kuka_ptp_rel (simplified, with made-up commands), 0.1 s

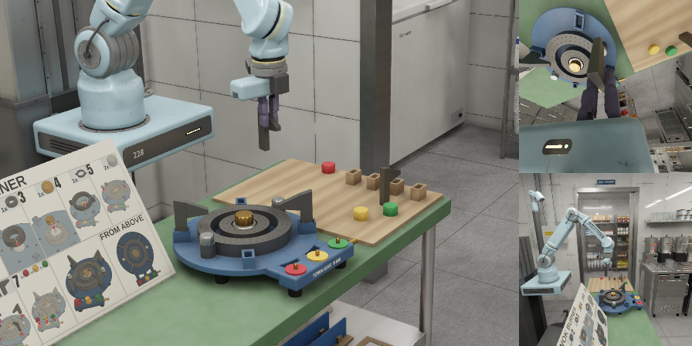R joints -7 32 -15 106 -2 51 -10, 552 -32 230, 0 0 -100, 30 95 0, 10. Torso joints 539. Base. Camera 1540 -1277 746, -59 72 -37, 78 62 -4

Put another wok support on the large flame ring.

PTP_REL {A1 0.58, A2 0.99, A3 -1.42, A4 2.39, A5 3.29, A6 -3.62, A7 4.34}
GRIP(0.0)
